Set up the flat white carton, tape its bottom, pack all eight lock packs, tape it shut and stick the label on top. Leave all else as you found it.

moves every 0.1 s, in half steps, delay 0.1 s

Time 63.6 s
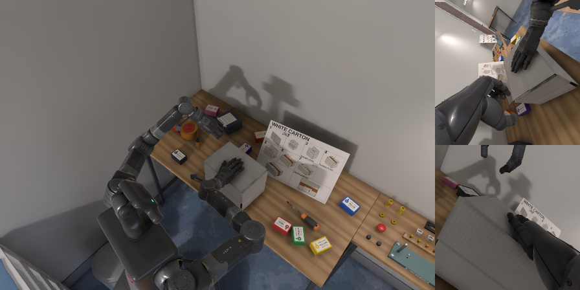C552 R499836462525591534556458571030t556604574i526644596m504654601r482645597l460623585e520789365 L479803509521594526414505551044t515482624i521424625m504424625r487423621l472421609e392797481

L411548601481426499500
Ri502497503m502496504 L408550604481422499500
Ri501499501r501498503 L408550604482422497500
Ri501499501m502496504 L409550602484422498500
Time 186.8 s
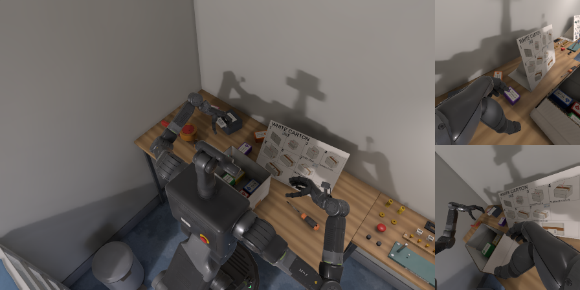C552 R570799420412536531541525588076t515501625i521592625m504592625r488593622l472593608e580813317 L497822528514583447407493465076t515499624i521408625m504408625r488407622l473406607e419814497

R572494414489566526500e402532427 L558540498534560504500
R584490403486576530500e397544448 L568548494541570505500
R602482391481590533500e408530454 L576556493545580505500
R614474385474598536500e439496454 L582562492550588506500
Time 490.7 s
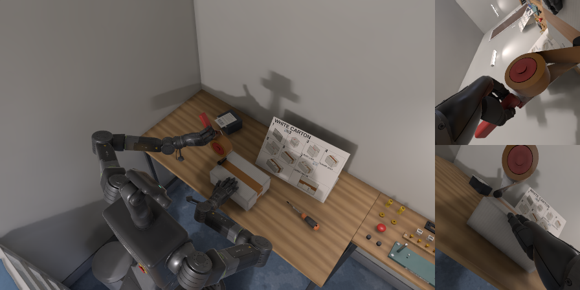C552 R492858448525591534553458574030t555604574i527644597m504654601r483645597l460622586e527816361 L480797505570501572433535565017t515469624i522437626m504439623r488442621l472441608e355784480

Rl500501500 L490504517484498478500t497471489i499511496l499501500
Rm501493507r500496505 L488512516489500487500t503468489i500503499m500502500
L491524513t505468489
Rr500496504 L495526507498500499500t505468489i500505498l500504499
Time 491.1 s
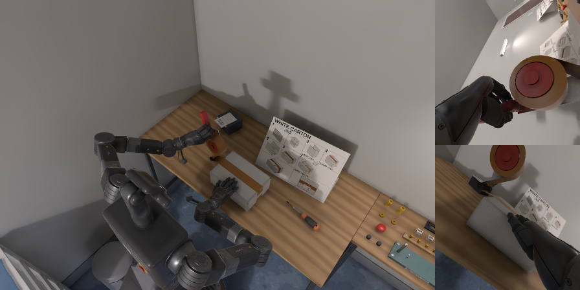C552 R492858448525591534553458573030t555604574i527643597m505653602r482645598l460623585e527816361 L478799509570500572439553559017t506474624i521444624m505441622r488439621l471437609e356787480

Rm500493508 L499518502t506468489
hold
Lt506469489l499503500
Rm501493507
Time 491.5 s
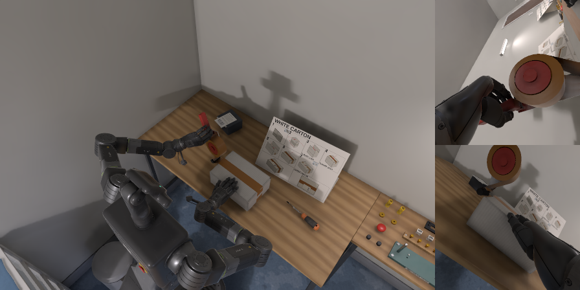C552 R492858448525591534553458573030t555604574i527643597m504653602r482645598l460623585e527816361 L478803510569500572439553559017t509473624i522443624m505440623r488439621l471438609e356788480

Rr501496504 Lt506469488m500503498
Ri499496504 L501496498
Li499508497
L504496498t506470489
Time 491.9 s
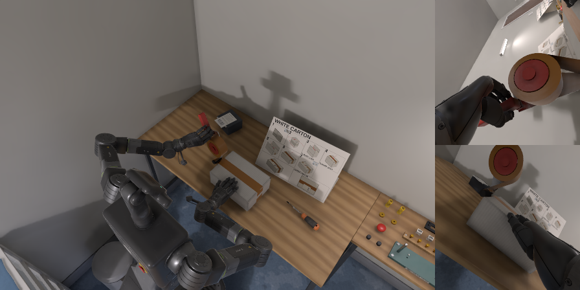C552 R492858448525591534553458573030t555604574i527643597m504653602r482644598l460623585e527816361 L478803510569500572439553559017t511472624i522442625m505440623r488440621l471439609e356788480

hold
Lt506470489
Ri500496504 Lt506470489l499501500
hold
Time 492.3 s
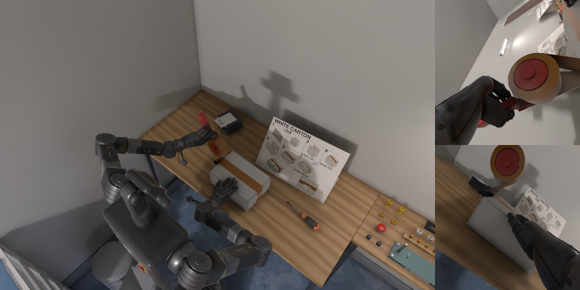C552 R492858448525591534553458573030t555604574i527643597m504653602r482645598l460623585e527816361 L478803510569500572439553559017t512472624i522441625m505440623r488440621l471439609e356788480

Rr501497504
Ri500496505 L505498493491498489500t507470489
L509500487481496474500
Rm501493508 L514504480471496465500t508470489l500502499e532536503
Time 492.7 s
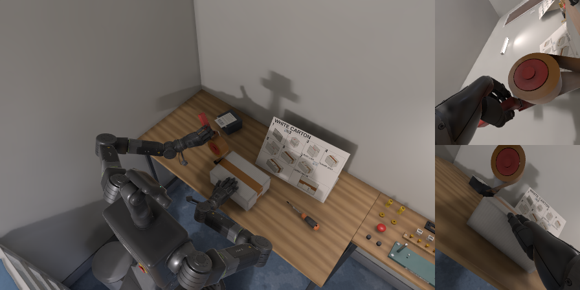C552 R492858448525591534553458573030t555604574i527644597m504654602r482645598l460623585e527816361 L479803509569499573442560555017t511473624i522442624m505440623r488439621l471438610e358790480

Rr500497503 L515504479469496461500r500507497e535540503
L513506482475496470500t512467488i499504499m500502500l500505499
Rm501493507 L508508489t515465488i499501500
Rm501494507 L505506493t518464487i500498501r500508497l498508499
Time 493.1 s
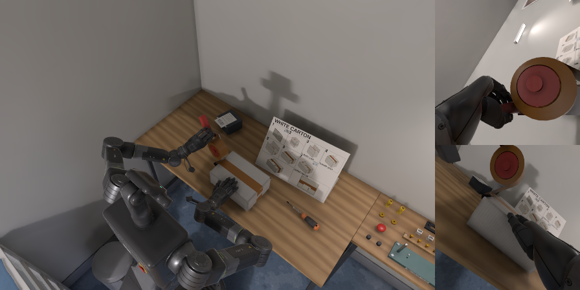C552 R492858448525591534553458573030t555604574i527644597m504654602r482645597l460623585e528817361 L480804507566497575452576545017t505476624i521447623m505441622r488438621l472434610e362795480

Rm501493507 Lt520464487
Rr501496504 Ll498509498
Rm501494506 L507502490t522464487i499509496m499499501r500506498l498508499
Rm501493508
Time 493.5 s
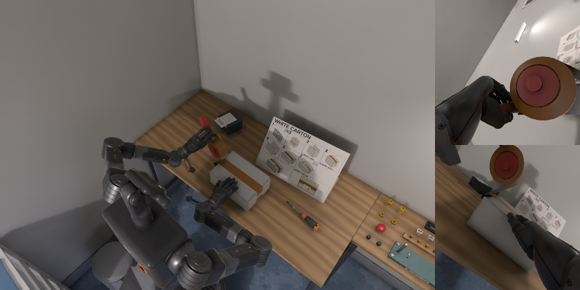C552 R492858448525591534553458573030t555604574i526644597m504654601r482645597l460623585e528817361 L480804507566497575452575545017t506476624i521446623m504441623r488437621l472434610e363796480

L505502493498502499500t523463486
Ri500496504 L496502502512502514500i499506497m500501499l497507499
L487500511525502527500
Rm501492508 L476496520527502531500l496505499
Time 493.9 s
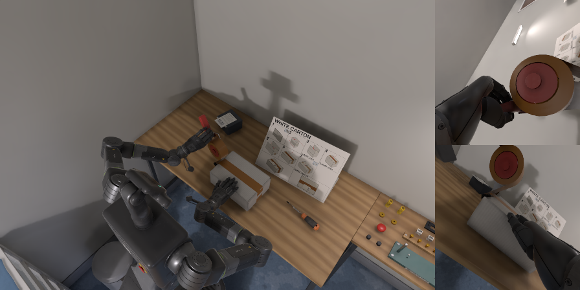C552 R492858448525591534553458573030t555604574i527644597m504654602r482645597l460623585e528817361 L478805508566496575445566552018t512474625i520444624m504440623r488438621l472437610e360793480

R498508496 L471484526521502525500t517466486i500511495r500506498
R498502496 L468470531514500515500t512468487i500515494l498501499
R500492497m501493507 L467452533509498509500t507471489i499518493m500503499l503500500
R498476499i500496504r501497504 L468446531498496506500t503473490i498520492m500504499
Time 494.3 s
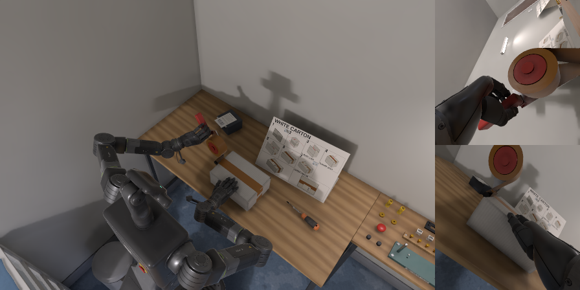C552 R492858448524591534553458574029t555604574i527643598m504653603r482644598l460623585e528817361 L474801513567496574438552559016t523470624i522439625m504439623r487441620l469440609e355787480

R498464499 L472446532489490505500
R497458500i501500500m501496503r500501499e505480513 L477468533477480505500t502472490l501502500
R500462500i500503497m500503497r499503497e505480513 L477496535465470507500
R500470500i500504496m499506494r499503496 L473524542454462509500
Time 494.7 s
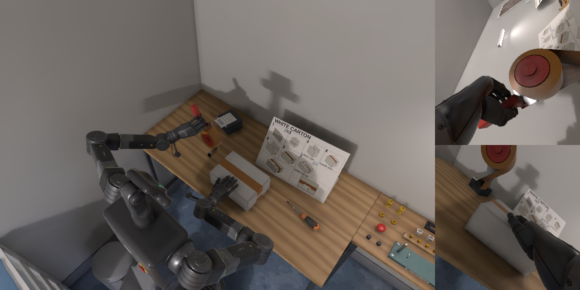C552 R491852448523592532554461575025t555604574i527640600m505647608r483642600l460623585e529814362 L468794520560506580431554548017t521472625i523441625m504440623r487441620l472440609e349781478

R501476498 L469542547449458510500t502470489i497517493m501502499l500499500
R501480498m499503497 L463548552446456510500
R501480498 L456550555446456510500
R500480497 L450548560444456509500t502470489l500501499
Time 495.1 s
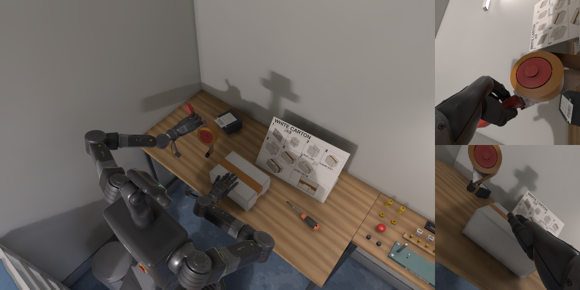C552 R492847448523592532554461575030t555604574i527643597m504653602r482645597l460623585e530812364 L459805532532541585418557503017t519472625i520441625m504440623r487440620l473439609e349779478

R500480497 L442548564443456511500
R500480497 L437546568443456511500
R501480498 L433546570444456509500t501470489r501504499e513484509
R500480497 L429546575443456508500e516482512
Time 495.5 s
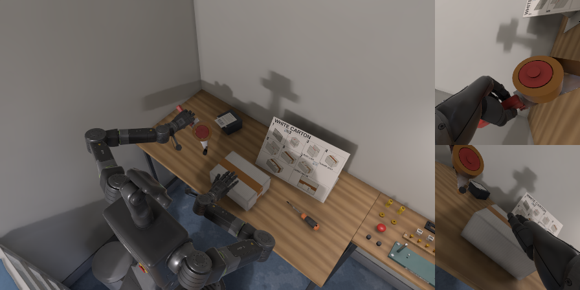C552 R491844448523592532554461575030t555604574i527643597m504653602r482645597l460623585e530811364 L446817545505572569420544460017t519472625i520441625m504440623r487440620l473440609e350777479

R500480497 L425544577444456506500
R500480497 L423542583444456506500t500471489i500518492
R500482497 L426544582445458505500
R500484497 L439548579450462501500t498473490i501521491
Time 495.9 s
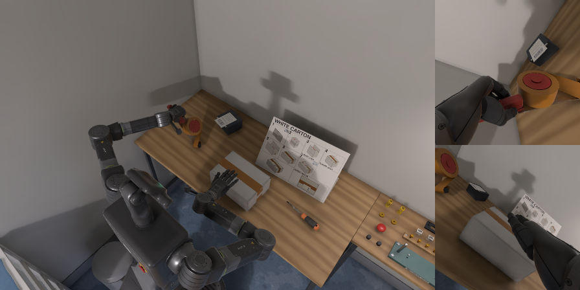C552 R491840448523592532554461575030t555604574i527643597m504653602r482645597l460623585e530810365 L431827560485592536435518426016t520470624i519439625m505439623r488441620l473440609e357775483

R502486497 L450554570458466500500
R502488497 L467562550470476498500
R502492497e501490506 L476568530479486495500t495473489i496520491m500504498r500505498
R500494497 L485574514489494492500
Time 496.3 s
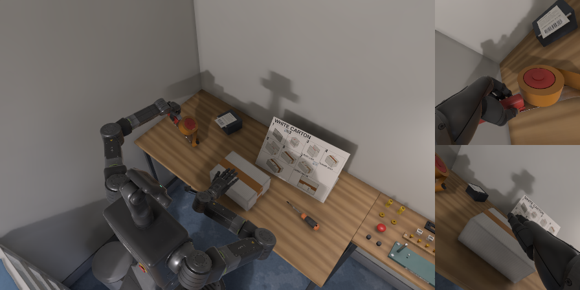C552 R492838448523592532554461575030t555604574i527643597m504653602r482645597l460623585e531809366 L423839571482598510449499414017t520472625i525441625m505439623r488440621l472439609e368779486

L489572505494498491500i495518492l502502500
L493568500497498490500
L492558501497498490500
L493550503498500489500t496471490m500503499r501506497
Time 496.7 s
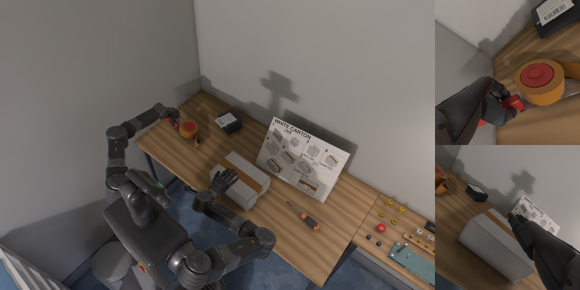C552 R492838448523592532554461575030t555604574i527643597m504653602r482645597l460623585e531808366 L421852571488599505450498413017t518472624i521441625m504439623r487439621l473438610e370783486

L493544503497500488500
L490544503494500484500
L493538503495500487500t497481494i499512495m500502499r501504498l501502499
L494524501499498492500t500495499i500502499m500501500r500501500l500500499
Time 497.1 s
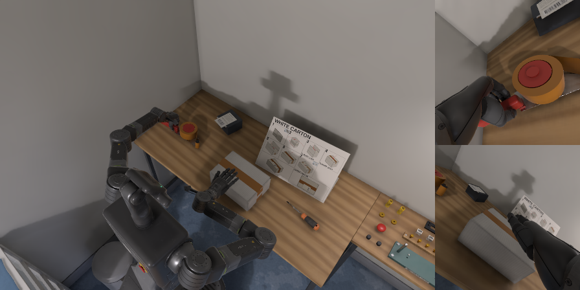C552 R492838448523592532554461575030t555604574i527643597m504653602r482645597l460623585e531808366 L420862572499600500450499414017t517473625i521442624m504440623r488440620l473439609e374790485

Lt501500499i500498500m500499500r500499501l500498500
Lt501500500i501497501m500498501r499498501l500497501
Lt501500499i500497500m500497500r500497500l500497501
L500498497t501501499i500497500m500496500r500497500l500497500
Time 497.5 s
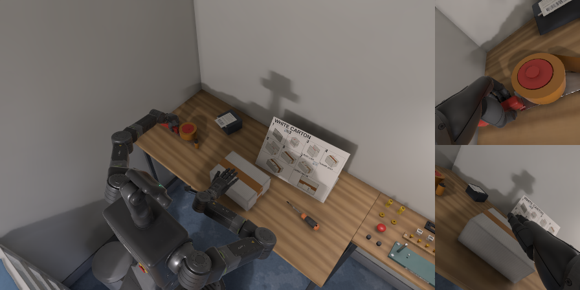C552 R492838448523592532554461575030t555604574i527643597m504653602r482645597l460623585e531808366 L420863572500600500450500413022t517475625i521440625m504438624r487438621l473436610e374791485

R500498497 Lt500505499i500491500m500492500r500492500l500492500
Lt499510500i500486501m500487501r500490500l500487500
Lt498507501m500490502r500489500
Ll500493499
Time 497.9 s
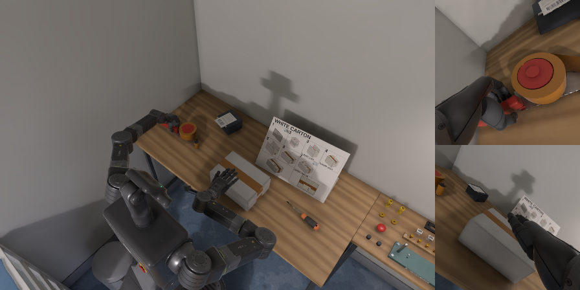C552 R492838448523592532554461575030t555604574i527643597m504653602r482645597l460623585e531808366 L420864573500600500450500413043t516483624i521426625m504426625r488427621l473424610e375791485

Lt499500500
Lt499499500i500499500
L500490497
L500470497
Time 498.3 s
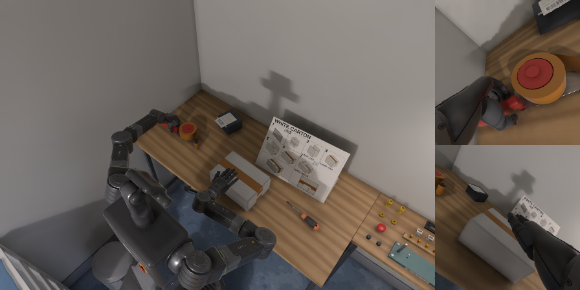C552 R492838448523592532554461575030t555604574i527643597m504653602r482645597l460623585e531808366 L420863573500600500451500413044t515483625i521424625m504424626r488424621l473421609e374791485

L501450496500502500500
L501436496
L501430496e481464506
L501426498
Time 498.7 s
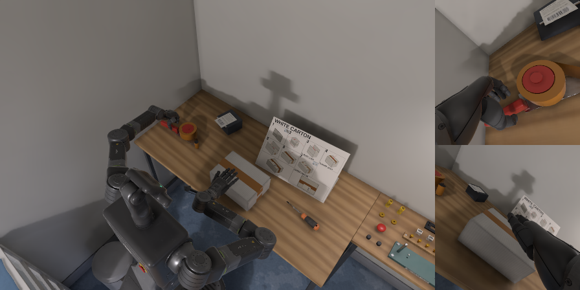C552 R492838448523592532554461575030t555604574i527643597m504653602r482645597l460623585e531808366 L420853572500600500450500414044t515483625i521424625m504424626r488423621l473421609e370786486

L501420498
L502416497
L500422497
L500450497
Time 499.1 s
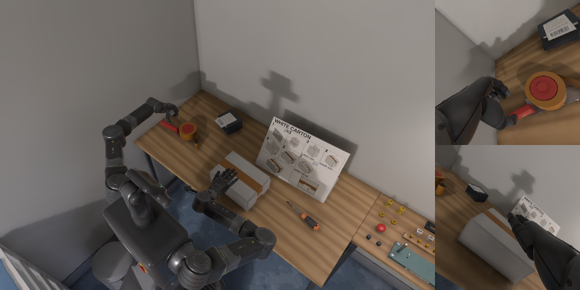C552 R492838448523592532554461575030t555604574i527643597m504653602r482645597l460623585e531808366 L420838572500600500450500414044t515483625i521424625m504424626r488423621l473421609e367779486

hold
hold
hold
hold
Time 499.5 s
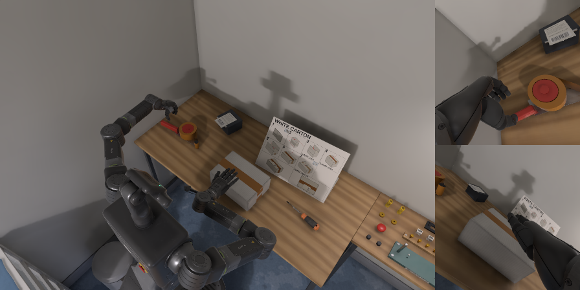C552 R492838448523592532554461575030t555604574i527643597m504653602r482645597l460623585e531808366 L420836573500600500450500414044t515483625i521424625m504424626r488423621l473421609e367779486

hold
L499496494
hold
L499496494
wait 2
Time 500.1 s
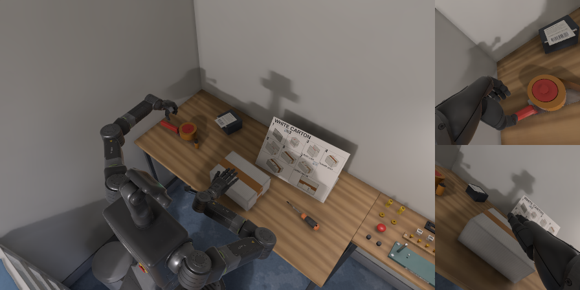C552 R492838448523592532554461575030t555604574i527643597m504653602r482645597l460623585e531808366 L420836572500600500450500414044t515483625i521424625m504424626r488423621l473421609e366779486

R544486504495484504500 L500496497
R582474509491470506500
R581472507494474505500
hold
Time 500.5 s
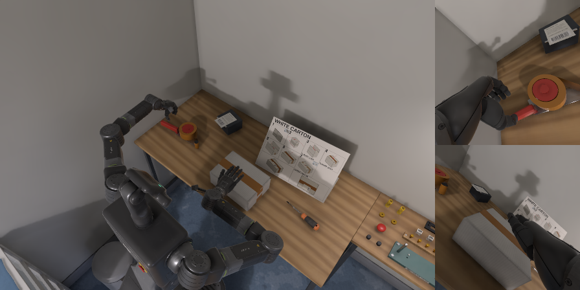C552 R502835450517594530544466583030t555604574i527643597m504653602r482645597l460623585e539801357 L420836572500600500450500414044t515483625i521424625m504424626r488423621l473421609e366779486

hold
hold
hold
hold
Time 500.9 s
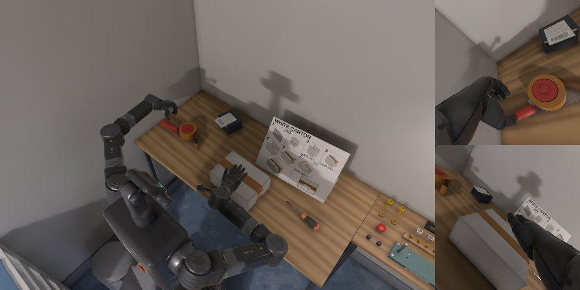C552 R502835450516594531543466583030t555604574i527643597m504653602r482645597l460623585e540801356 L420836572500600500450500414044t515483625i521424625m504424626r488423621l473421609e366779486

hold
R503498495
R502498497
hold
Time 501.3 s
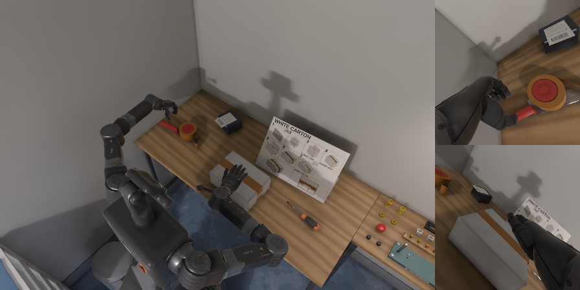C552 R503835450516594531543466583030t555604574i527643597m504653602r482645597l460623585e540801356 L420836572500600500450500414044t515483625i521424625m504424626r488423621l473421609e366779486

hold
B503501495
B513506481
B525510463
B532513452
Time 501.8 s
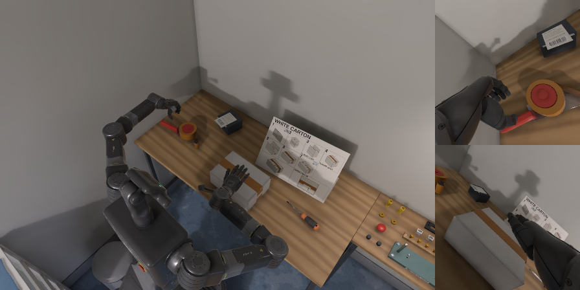C552 R506834449517594531546465581030t555604574i527643597m504653602r482645597l460623585e540801355 L428835574500600501447501415044t515483625i521424625m504424626r488423621l473421609e369779489

B532513452
B524510465
B511505484
hold
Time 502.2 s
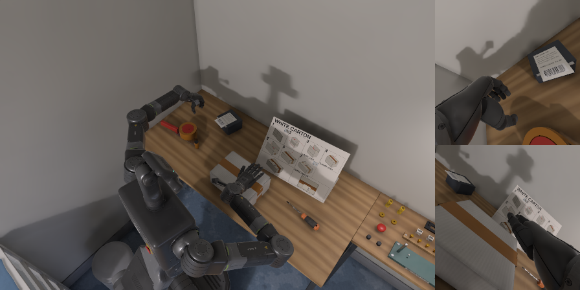C552 R523836453520594527556466576030t555604574i527643597m504653602r482645597l460623585e544801353 L460838587499600499437499422044t515483625i521424625m504424626r488423621l473421609e391779507

hold
hold
hold
hold
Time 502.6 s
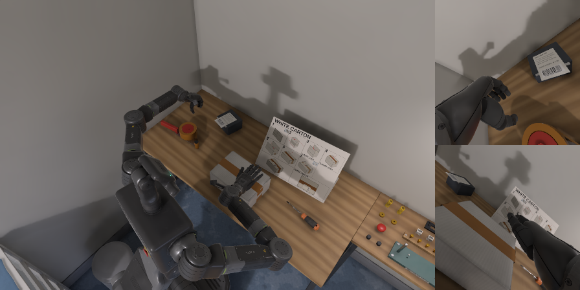C552 R521835451520594528555465576030t555604574i527643597m504653602r482645597l460623585e543801353 L457836584500600500437500422044t515483625i521424625m504424626r488423621l473421609e391779508

hold
hold
hold
hold
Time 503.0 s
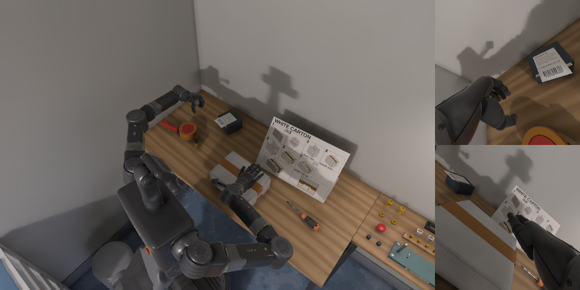C552 R521835451520594528556466576030t555604574i527643597m504653602r482645597l460623585e544801353 L458836585500600500437500422044t515483625i521424625m504424626r488423621l473421609e391779508

hold
L520494472517510483500t500496500i500503500m500504500r500503500l500504500
L540490445533518464500t500494500i500505500m500505500r500505500l500506500
L541488429537522458500t500494500i500505500m500505500
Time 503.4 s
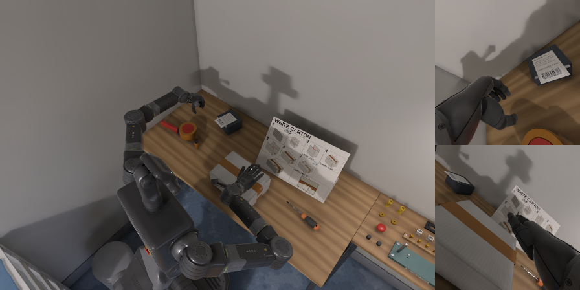C552 R522835452520594528556466576030t555604574i527643597m504653602r482645597l460623585e544801353 L461836583506600507435509425041t515481625i521426625m504426626r488425621l473423609e389779507

L533488440531518463500t500498500i500501500m500501500r500504500l500504500
L529492452524516470500t500492498i500504499m500503499
L529494459521514474500t500498500i500502500m500501500
L529496459521514474500t500495499i500502500m500502500
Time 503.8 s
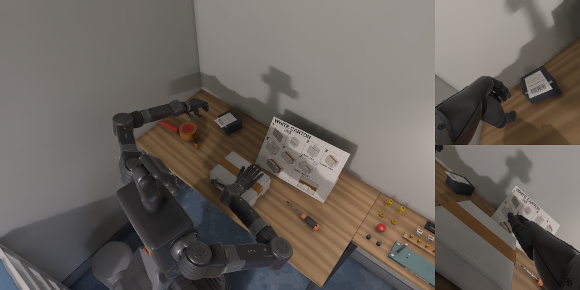C552 R521835451520594528555466576030t555604574i527643597m504653602r482645597l460623585e543801353 L468834573530592524432538437029t515474624i521430625m504430625r488430621l473428609e376779504

L527496458520514475500t500502500m499500500
L524496460519514477500t500502500
L523494465518512478500
L522496466518512478500
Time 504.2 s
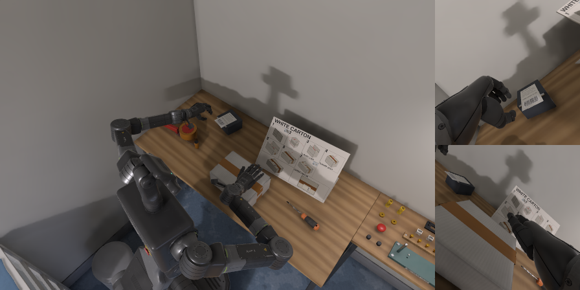C552 R521835451520594528556466576030t555604574i527643597m504653602r482645597l460623585e544801353 L475833566549581533435559452029t515475624i521431625m503431625r488430621l473428609e371789499

L520494468520510480500m501500500
L516496474517508483500
L508496486511504488500
L503496495503502495500
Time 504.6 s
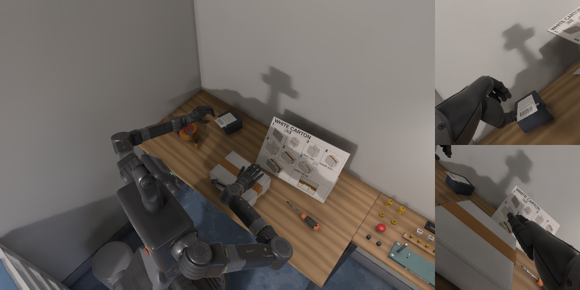C552 R521835451520594528556466576030t555604574i527643597m504653602r482645597l460623585e544801353 L478832561559571538440570462030t515475624i521431625m504431625r488430621l473428609e370804493

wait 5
L501498498
hold
hold
hold
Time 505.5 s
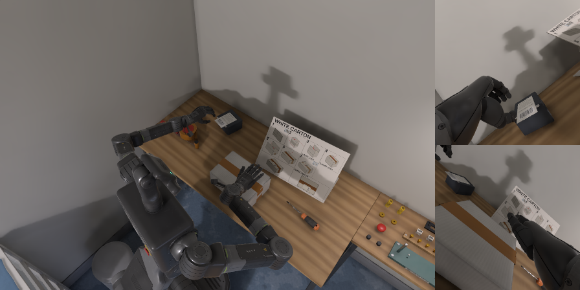C552 R521835451520594528556466576030t555604574i527643597m504653602r482645597l460623585e543801353 L478832561560571538440571462030t515475624i521431625m504431625r488430621l473428609e370804493

L506530502t500499500i500501500m500501500r500501500l500501500
L513562507t500498500r500502500l500502500
L519580511t501494499i500503500m500501500
L522570514t500497500i500503500m500503500r500503500l500503500
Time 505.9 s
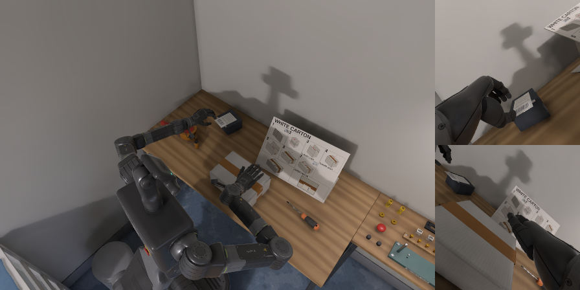C552 R521835451520594528556466576030t555604574i527643597m504653602r482645597l460623585e543801353 L480840563560571538440571462028t515474624i521432625m504431625r488431621l473430609e373808492

L527554514t500498500i500501500m500501500
L528536515t499501501i500501500m500501500
L530518517t500499500i500501500
L529508518t500495499i500504500m500502500
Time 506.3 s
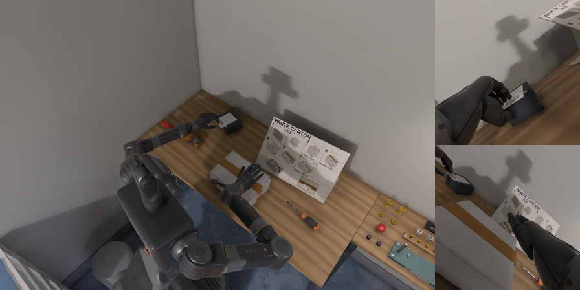C552 R521835451520594528556466576030t555604574i527643597m504653602r482645597l460623585e543801353 L485850566560571538440571462023t515472624i521434625m504433625r488434621l473432609e382815491

L527500517t500499500i501500500m499500500
L524498515t500502500i500499500m500501500
L515496506t500503501
L507496500m500501500
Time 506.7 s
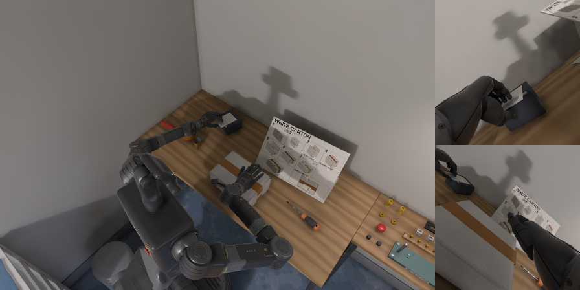C552 R521835452520594528556466576030t555604574i527643597m504653602r482645597l460623585e543801353 L490851570560571538440571462022t515471624i521435625m504434625r488434621l473432609e391815494

hold
Lt500497500i500502500m500502500r500502500l500502500
Lt500494500i500504500m500505500r500504500l500504500
Li500504500r500504500l500505500
Lt500495500i500505500m500505500r500504500l500505500
